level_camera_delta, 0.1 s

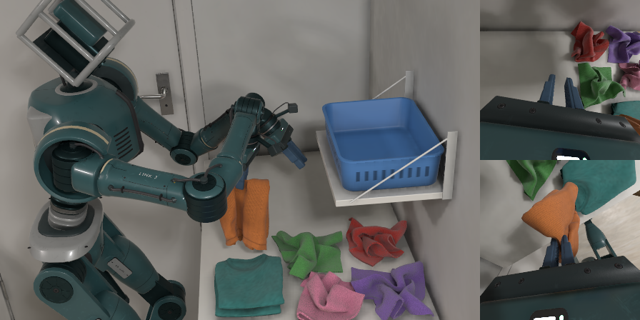R -63 861 1460, -16 98 6, -35 0 -94, 7. L 101 903 1626, 61 77 -17, -27 0 -96, 20. Base. Camera 1845, -4 48 88, 100 8 0

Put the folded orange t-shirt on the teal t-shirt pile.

R501501498500485500498 L500500500 B500500500
